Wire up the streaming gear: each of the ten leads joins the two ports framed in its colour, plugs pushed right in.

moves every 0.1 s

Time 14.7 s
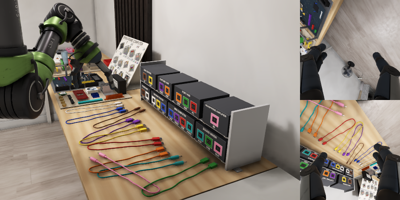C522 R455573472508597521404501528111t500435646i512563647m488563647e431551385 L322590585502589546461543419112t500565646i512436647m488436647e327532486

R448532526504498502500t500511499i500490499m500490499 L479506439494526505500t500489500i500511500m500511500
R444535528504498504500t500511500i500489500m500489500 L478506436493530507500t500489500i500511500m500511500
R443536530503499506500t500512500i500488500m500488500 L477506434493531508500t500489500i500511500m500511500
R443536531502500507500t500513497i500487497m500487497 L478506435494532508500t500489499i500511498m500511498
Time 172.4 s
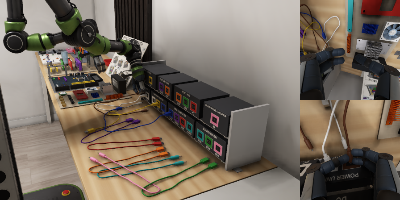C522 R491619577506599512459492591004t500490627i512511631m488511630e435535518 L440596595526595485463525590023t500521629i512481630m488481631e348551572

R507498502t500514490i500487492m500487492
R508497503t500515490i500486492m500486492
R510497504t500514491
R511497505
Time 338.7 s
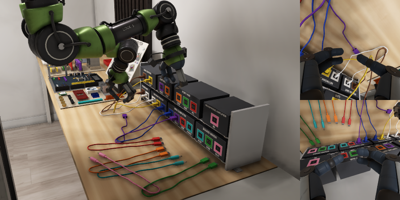C522 R525573470506595531455475586027t500478629i512522631m488522631e444528418 L474608521509599504413506549029t500524630i512478631m488477631e401528512

L499512499500498505500
hold
hold
L499500500
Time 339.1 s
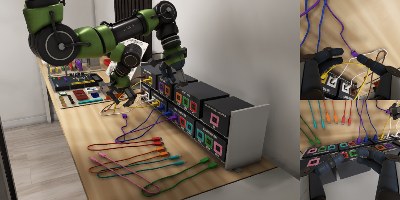C522 R525573470506595531455475586027t500478629i512522631m488522631e444528418 L474611521505600504412502548029t500524630i512478631m488477631e405527511

hold
hold
L495500503500497500500
L490501506500494500500
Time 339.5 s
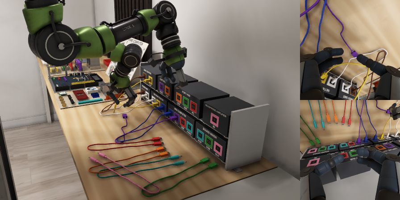C522 R525573470506595531455475586027t500478629i512522631m488522631e444528418 L474611521505600504412502547029t500524630i512478631m488477631e405527512

L482502511500489499500
L477502514500485497500
L474503517499480496500
L473504518499476496500
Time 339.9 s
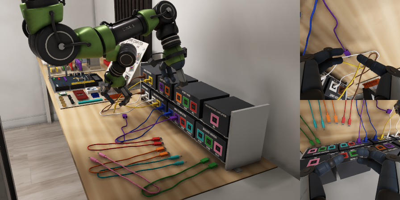C522 R525573470506595531455475586027t500478629i512522631m488522631e444528418 L467612525506600505406504532029t500524630i512478631m488477631e398528512

L477510515499473499500
L483517511499471502500
L490524506499472505500
L496528503499473505500
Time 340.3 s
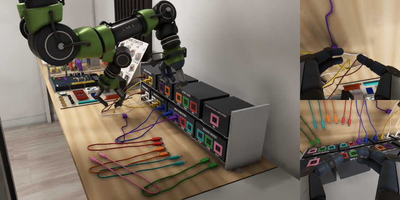C522 R525573470506595531455475586027t500478629i512522631m488522631e444528418 L461617530504600505400504500029t500524630i512478631m488477631e397528513

L502530501499478504500
L508528502500484502500
L517519504500491501500
L525509506
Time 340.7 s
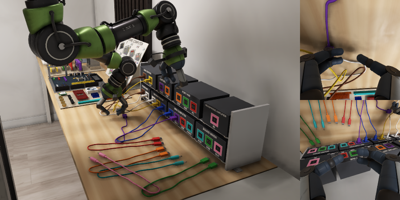C522 R525573470506595531455475586027t500478629i512522631m488522631e444528418 L463627530499600505402500479029t500524630i512478631m488477631e408526516

L528502506
L527499506
L522499504
L517500504
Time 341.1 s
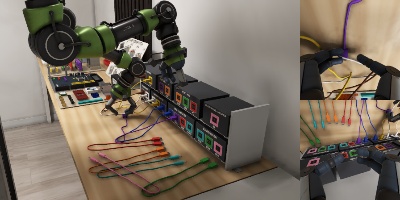C522 R525573470506595531455475586027t500478629i512522631m488522631e444528418 L472628533499600505403500477029t500524630i512478631m488478630e421523519

L510503502
L505507501
L500510500
L499511500
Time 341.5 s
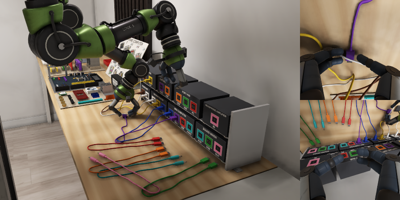C522 R525573470506595531455475586027t500478629i512522631m488522631e444528418 L475630533499600505403500478029t500524630i512478631m488477630e427520520

L498509499
L499506499
hold
Lm500501501
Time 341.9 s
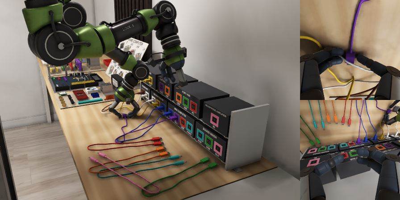C522 R524573470506595531455475586027t500478629i512522631m488522631e444528418 L475632533499600505403500478029t500524629i512478631m488477630e430518521

hold
hold
Lt500496501i500505500m500505500
L498501499
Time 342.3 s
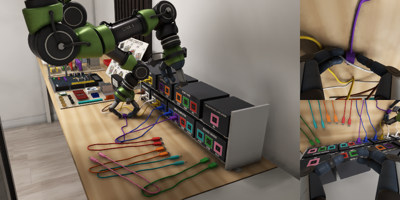C522 R525573470506595531455475586027t500478629i512522631m488522631e444528418 L475632533499600505403500478026t500522628i512480630m488478631e430518521

Li500505500m500505500
L498500499t500496501i500505500m500506500
Lt500501501i500505500m500501499
Li500505500
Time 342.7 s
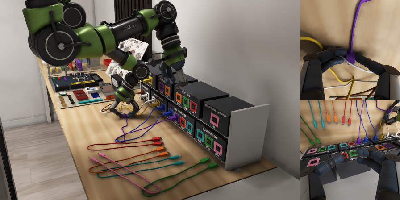C522 R525573470506595531455475586027t500478629i512522631m488522631e444528418 L475632533499600505403500478021t500520629i512485631m488479631e429519521

Lt500500501i500500499m500502499
Lt500494498i500503498m500506498
Lt500489494i500507496m500510496
Lt500485491i500510494m500513494
Lt500487492i500510495m500512495
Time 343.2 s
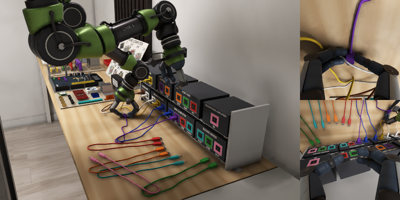C522 R525573470506595531455475586027t500478629i512522631m488522631e444528418 L476632533499600505403500478016t500517627i512485630m488482630e429519521

hold
Li500511495
Lt500489495
L497500499
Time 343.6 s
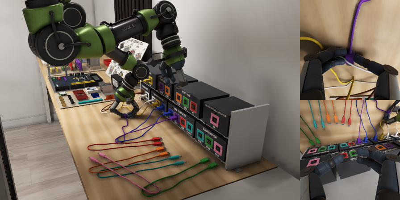C522 R525573470506595531455475586027t500478629i512522631m488522631e444528418 L476632533499600505403501478014t500515627i512485630m488484629e429519521

hold
hold
L498498500
L498497500t500493496i500508496m500506498
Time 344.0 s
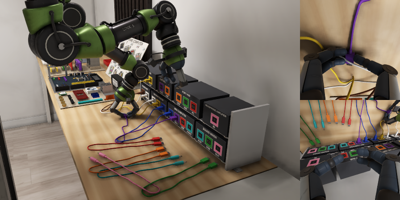C522 R525573470506595531455475586027t500478629i512522631m488522631e444528418 L476631533499600505403501478014t500515627i512485631m488484629e429519521

L498496500t500506501i500494499m500494501
L499495500t500515503i500486500m500487502
L499488500t500516503i500485500m500486502
L500481499t500512501m500487501
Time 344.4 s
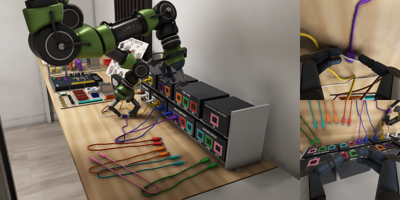C522 R525573470506595531455475586027t500478629i512522631m488522631e444528418 L475630533499600505403500478035t500527630i512475631m488474631e427520520

L501474497t500504500i500493500m500494500
L501472493m500499500
L502477487
L503484482
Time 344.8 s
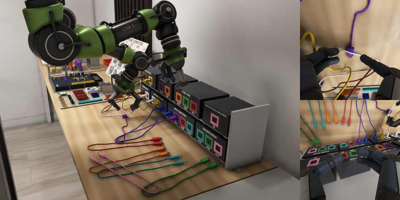C522 R525573470506595531455475586027t500478629i512522631m488522631e444528418 L476621531499600505403500478045t500531630i512468631m488469631e419523518

L503492482
L502497486i500501500
L501499491i500502500
hold
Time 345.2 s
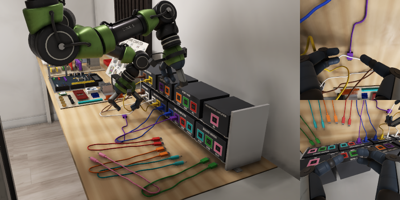C522 R525573470506595531455475586027t500478629i512522631m488522631e444528418 L477619526499600505403500478045t500531630i512469631m488470631e419524516

hold
hold
L499502498500499500500t500496500i500504500m500504500
L499506495t500495500i500505500m500505500
L500511493500498500500t500495500i500505500m500505500
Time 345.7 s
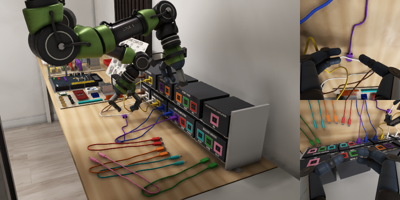C522 R525573470506595531455475586027t500478629i512522631m488522631e444528418 L477621525499600505403500477037t500527630i512473631m488473631e419523516

L501515493500498500500t500495500i500505500m500505500
L500519495500498500500t500496498i500503499m500503499
L499521497500498500500t500498500i500502500m500502500
L498520502t500495498i500504499m500504499
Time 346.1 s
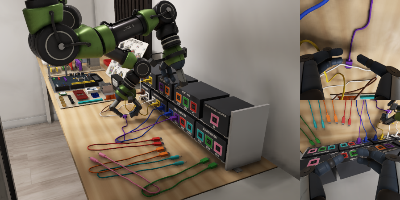C522 R525573470506595531455475586027t500478629i512522631m488522631e444528418 L477627524498600505403500474029t500523629i512477630m488477630e425521516

L497518506t500501500i500500501m500500501
L496512513t500501501
L495505517m500499500
L494501519
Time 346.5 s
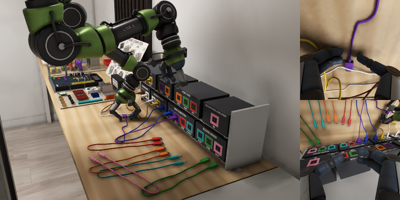C522 R525573470506595531455475586027t500478629i512522631m488522631e444528418 L476631528498600505403500474029t500524629i512477631m488478631e430519518

L494499517
L495499513
L496500509
L498502505m500500501
